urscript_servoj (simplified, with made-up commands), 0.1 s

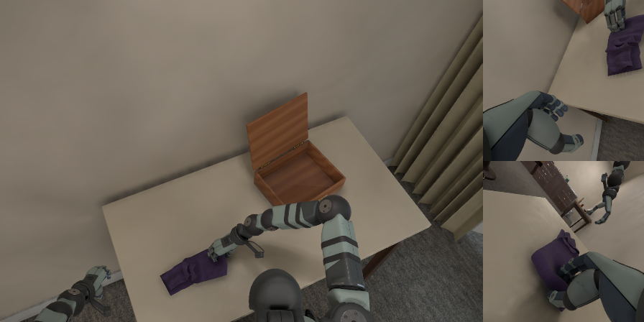R joints 95 21 44 92 2 -17 -104, 445 5 16, 0 14 -99, -4 99 14, 25, tips 12 19 104, 17 57 105, 3 57 105, -11 54 103. L joints 167 58 -25 121 4 -2 -78, 413 380 122, 1 1 -100, -92 39 -1, 45, tips 13 -10 104, 17 -68 105, 4 -68 105, -11 -68 102. Torso joints 729. Base. Camera -43 107 1375, 52 -17 -83, -27 -96 3
right: servoj([1.6531, 0.3636, 0.7676, 1.6088, 0.0358, -0.2976, -1.8103])
right: rq_move(175)
right: set_thumb([0.012, 0.019, 0.104])
right: set_index([0.017, 0.057, 0.105])
right: set_middle([0.003, 0.057, 0.105])
right: set_ring([-0.011, 0.054, 0.103])
left: servoj([2.9089, 1.0181, -0.4356, 2.1041, 0.0783, -0.0275, -1.3694])
left: rq_move(112)
left: set_thumb([0.013, -0.010, 0.104])
left: set_index([0.017, -0.068, 0.105])
left: set_middle([0.004, -0.068, 0.105])
left: set_ring([-0.011, -0.068, 0.102])
set_torso([0.729])
set_base([0.000, 0.000, 0.0000])

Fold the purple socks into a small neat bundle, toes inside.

right: servoj([1.6471, 0.3532, 0.7669, 1.6008, 0.0406, -0.2970, -1.8070])
right: rq_move(203)
right: set_thumb([0.012, 0.024, 0.104])
right: set_index([0.017, 0.051, 0.105])
right: set_middle([0.003, 0.053, 0.106])
right: set_ring([-0.011, 0.048, 0.103])
left: servoj([2.9077, 1.0178, -0.4334, 2.1030, 0.0792, -0.0284, -1.3684])
left: set_middle([0.004, -0.068, 0.104])
set_base([0.000, 0.000, 0.0001])
